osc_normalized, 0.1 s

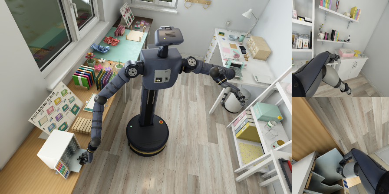R 452 -665 33, 8 -92 -39, 28 39 -88, 0, tips 13 40 124, 24 51 125, 6 56 126, -10 43 56, -22 42 51. L 492 331 550, 78 -23 -58, -41 -89 -20, 96, tips 15 12 123, 21 -106 124, 4 -106 125, -13 -107 122, -28 -104 102. Base. Camera 996 -380 1263, -65 20 -74, 21 97 8

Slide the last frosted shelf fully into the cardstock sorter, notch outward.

[-0.024, -0.053, 0.002, 0.000, 0.000, 0.000, 0.99, 0.000, 0.000, 0.000, 0.000, 0.000, 0.000, 0.000, 0.000, 0.000, 0.000, 0.000, 0.000, 0.000, 0.000, 0.000, 0.000, 0.000, 0.000, 0.000, 0.000, 0.000, -1.00, 0.000, 0.000, 0.000, 0.000, 0.000, 0.000, 0.000, 0.000, 0.000, 0.000, 0.000, 0.000, 0.000, 0.000, 0.000, 0.000, 0.000, 0.000]
